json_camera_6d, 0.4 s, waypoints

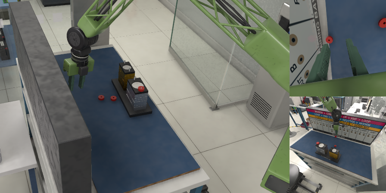R -283 -33 1381, -23 79 57, 75 -23 62, 36. Base. Camera 973, 9 -78 -62
{"arm": {"position": [-0.283, -0.033, 1.381], "rotation": [-0.619, -0.569, 0.542, 0.752, -0.230, 0.618], "gripper": 0.036}, "base": [0.000, 0.000, 0.000]}

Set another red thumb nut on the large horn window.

{"arm": {"position": [-0.293, -0.007, 1.369], "rotation": [-0.914, -0.385, 0.127, 0.316, -0.478, 0.820], "gripper": 0.036}, "base": [0.000, 0.000, 0.000]}
